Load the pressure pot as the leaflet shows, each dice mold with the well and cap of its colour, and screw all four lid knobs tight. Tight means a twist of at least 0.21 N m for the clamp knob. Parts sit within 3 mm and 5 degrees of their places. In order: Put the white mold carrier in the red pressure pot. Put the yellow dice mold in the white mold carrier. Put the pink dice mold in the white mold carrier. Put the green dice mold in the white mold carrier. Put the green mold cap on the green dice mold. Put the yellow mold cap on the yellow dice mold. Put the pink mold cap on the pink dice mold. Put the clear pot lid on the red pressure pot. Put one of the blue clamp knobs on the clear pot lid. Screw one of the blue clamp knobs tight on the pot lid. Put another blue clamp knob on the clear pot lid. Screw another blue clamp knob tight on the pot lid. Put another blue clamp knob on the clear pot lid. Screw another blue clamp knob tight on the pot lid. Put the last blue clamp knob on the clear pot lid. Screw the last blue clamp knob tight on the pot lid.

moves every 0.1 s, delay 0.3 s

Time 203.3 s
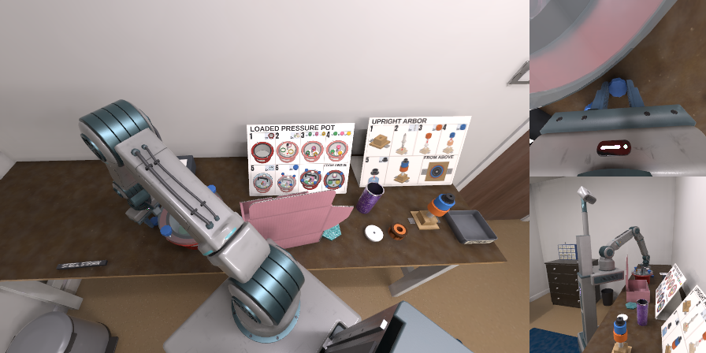C550 R398700360500600500454500411031e438567329 E453550

R503456500505491507500
R508449502511480513500
R512448502518468518500
R517451501523462517500
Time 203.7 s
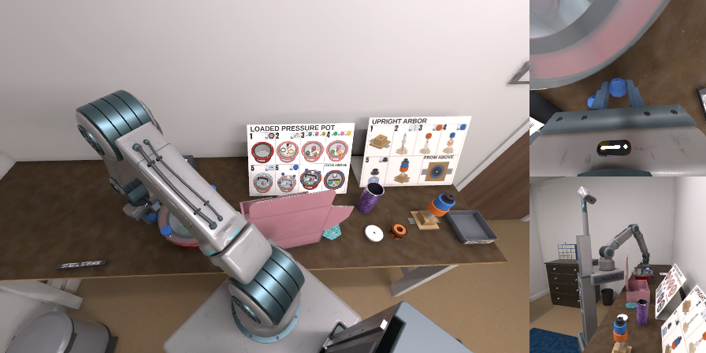C550 R398691361497600502457501410031e441561327 E453550

R520454499525461513500
R525455496524460505500
R532455493524459498500
R538458491523459491500
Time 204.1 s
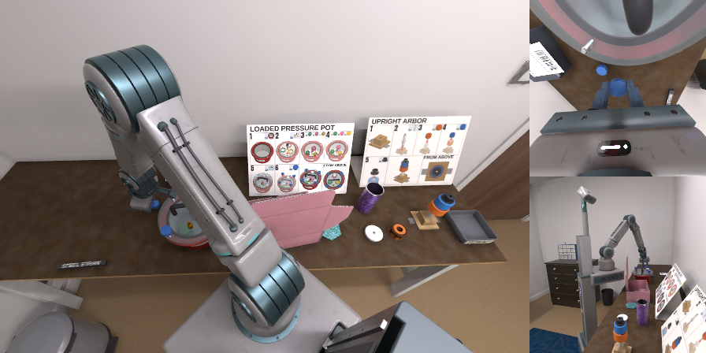C550 R403670361470593520500521402031e458542321 E453550

R542464489522460484500
R544473490521461479500
R545483492520462478500
R541492493516465478500
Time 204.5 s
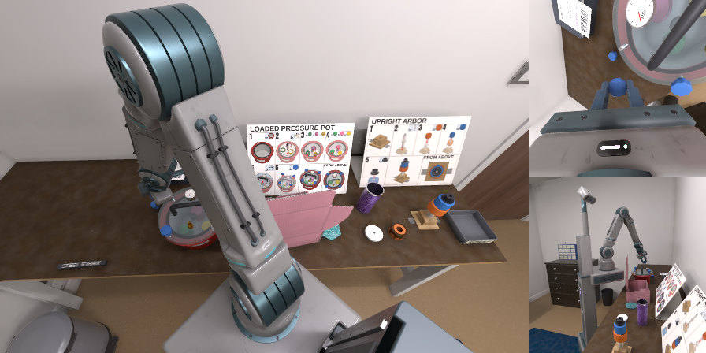C550 R417651358460587529555548432031e477528310 E453550

R537497491511469480500
R532499490506474482500
R528500490502477484500
R526501489499477485500
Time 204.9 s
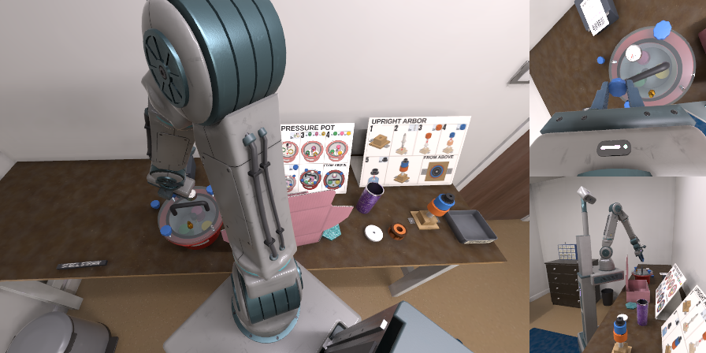C550 R434645355472590533593535484031e492521299 E453550

R527501486497476486500
R530502483494473486500
R533505480490470485500
R532510480488469486500
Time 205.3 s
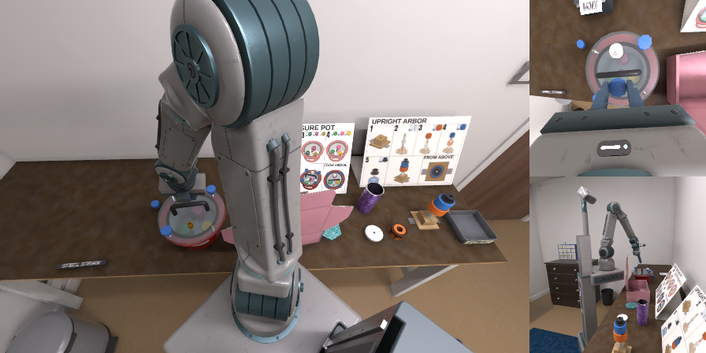C550 R445645350483595526597512519031e499520297 E453550

R529514481487472488500
R520516486491481493500
R510515493496491497500
R504509496
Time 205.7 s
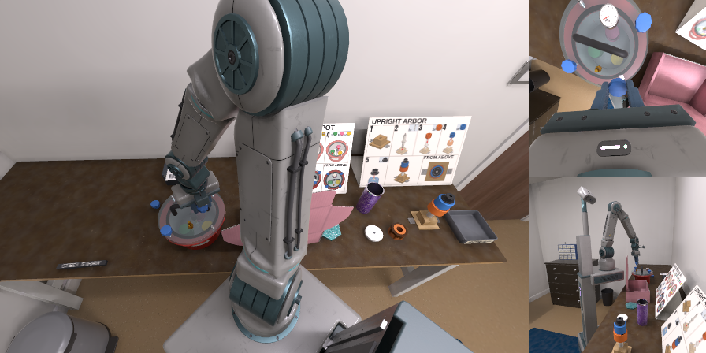C550 R457649342496600507582500557031e506521301 E453550

hold
R502499499500500500500
hold
hold
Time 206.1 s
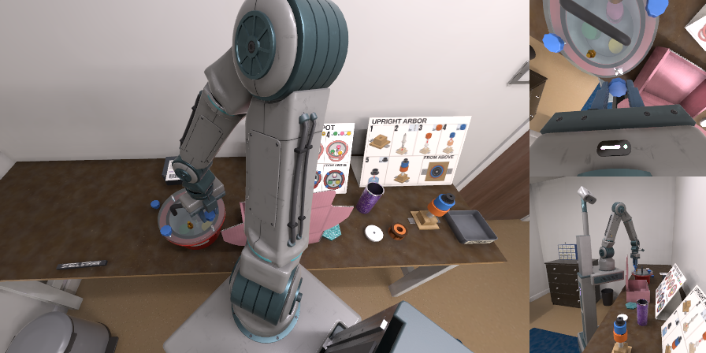C550 R461654339500600500575500567031e510525312 E453550

R501499499
hold
hold
hold
hold
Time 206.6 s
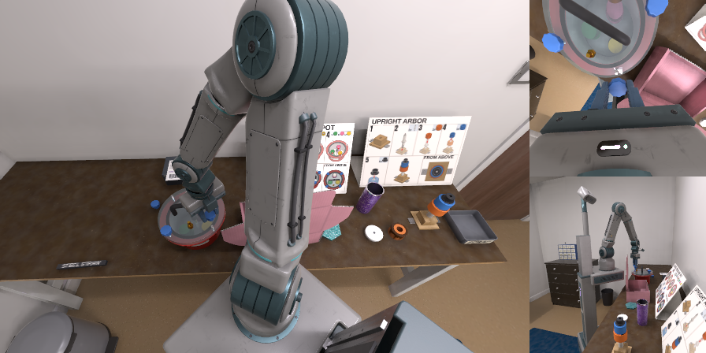C550 R461654339500600500575500567031e509525312 E453550

R502498499
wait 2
R501499499
hold
R501500499
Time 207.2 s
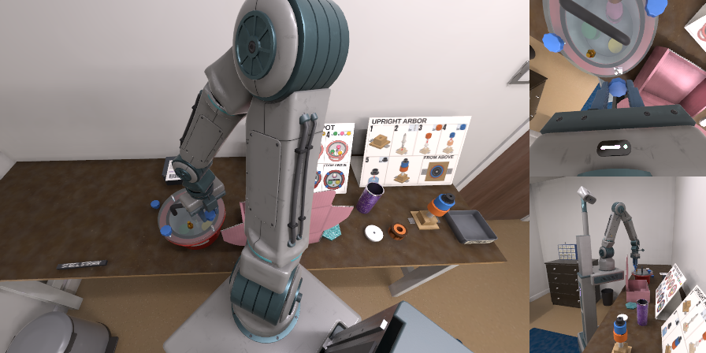C550 R461654339500600500575500567031e510525312 E453550

R501505499
R500511498
R499520498
R499525498
R500522498
R501514499
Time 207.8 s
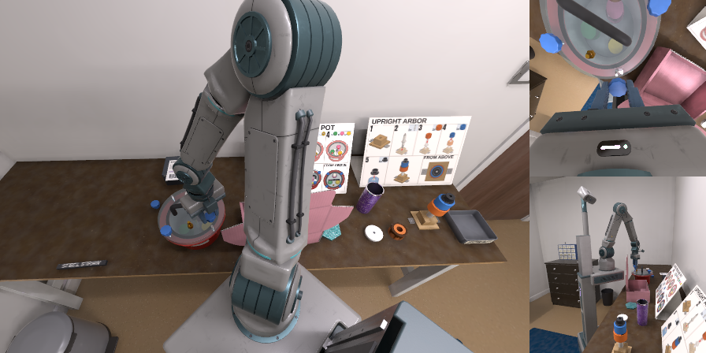C550 R461657339500600500575500567031e509526314 E453550

R501509499
R501507499
R501506499
R501505499
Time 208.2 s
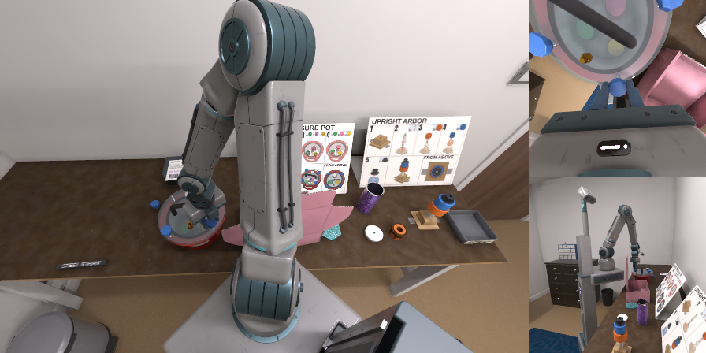C550 R460665339500600500575500567031e504529323 E453550

hold
hold
R502501499
hold
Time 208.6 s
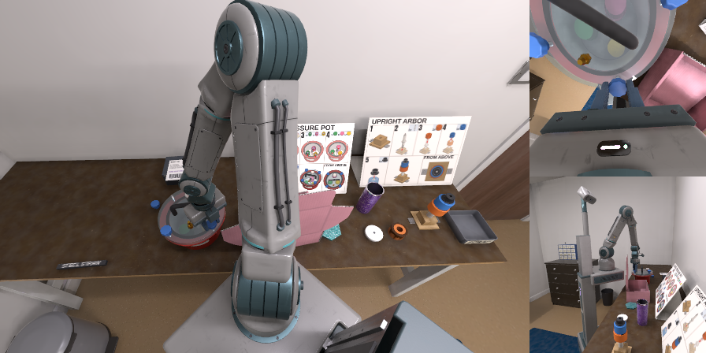C550 R460668339500600500575500567031e502531325 E453550

R502501499500504500500
R502501499499522500500
R502501499499541500500
R501501499499554500500
R501501499499559500500
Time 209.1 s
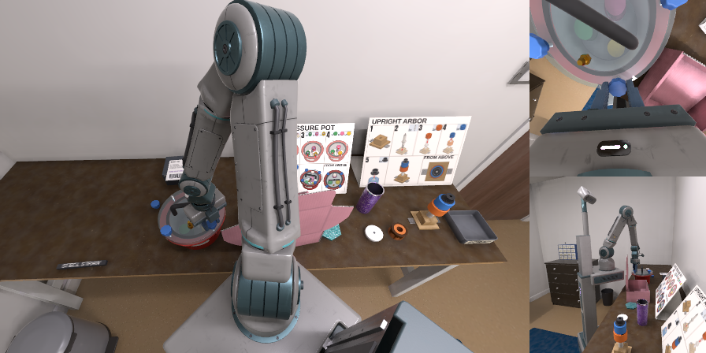C550 R460668339500600500576500565031e501531325 E453550

R501501499499561500500
R501501499499561500500
R501501500500561500500
R501501500500560500500
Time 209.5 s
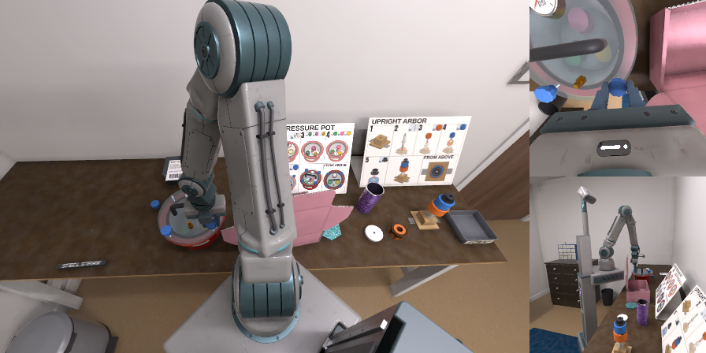C550 R460668339500600500600500500031e496529321 E453550

R501501500499560500500
R501501500499560500500
R501501500499561500500
R501501501499561500500
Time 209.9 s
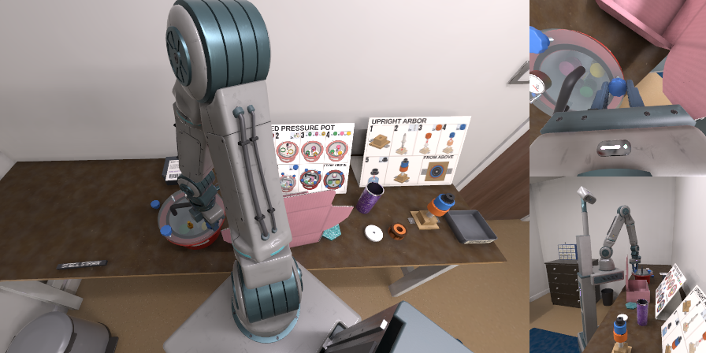C550 R460668339500600500563500422031e489527316 E453550

R501501501499560500500
R501502501499560500500
R501502501499561501500
R501502502499561501500
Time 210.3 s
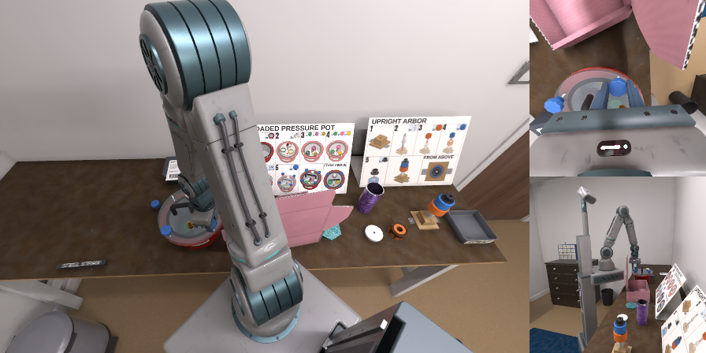C550 R460668339500600501479501402031e484527312 E453550

R501502502499561501500
R502502502499561501500
R502502502500560501500
R502502502501560501500
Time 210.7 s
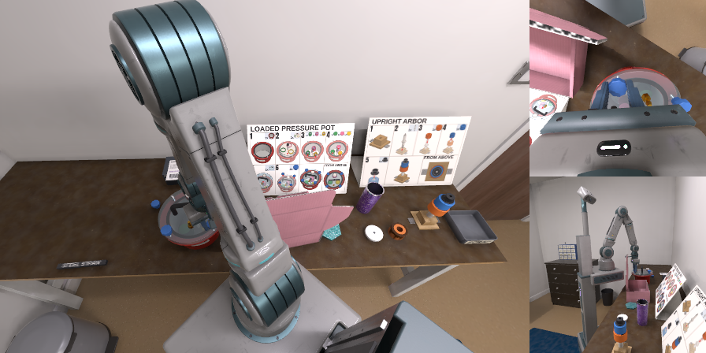C550 R460668339501600500411501454031e479527309 E453550

R502502502501561501500
R503502502501561501500
R503502502501561501500
R503502502501561500500
